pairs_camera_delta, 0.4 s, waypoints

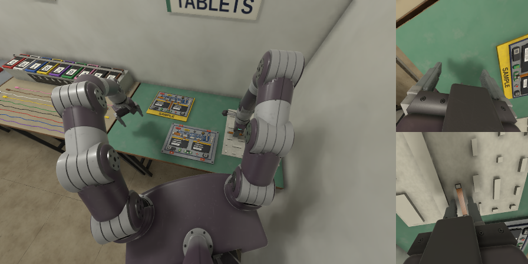R 217 2 811, 0 52 85, -24 83 -51, 28. L -363 -73 782, 0 52 86, 75 -57 34, 94. Base. Camera 715, 0 -52 -85

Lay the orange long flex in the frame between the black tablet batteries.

R: position x=+0 y=+0 z=+0 rotation rx=-0.2 ry=-0.2 rz=-0.2 grip=-20 | L: position x=-1 y=+0 z=+0 | base forward=+0 left=+0 turn_left=+0.1
